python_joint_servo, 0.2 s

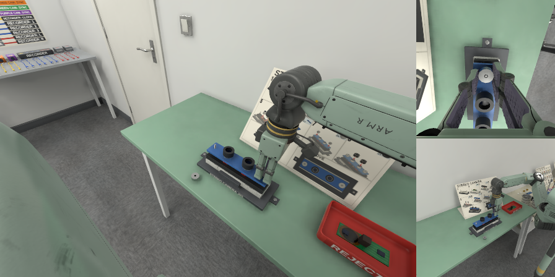R joints 49 115 -71 124 -59 91 168, 562 124 94, 0 0 -100, -100 -1 0, 24. Torso joints 586. Base. Camera 222 54 475, 59 48 -64, 63 -77 0
arm.servo_j([0.861, 2.002, -1.236, 2.156, -1.034, 1.587, 2.933])
arm.gripper.move(0.024)
torso.move(0.586)
base.move(0.000, 0.000, 0.000)

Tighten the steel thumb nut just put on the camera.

arm.gripper.move(0.034)
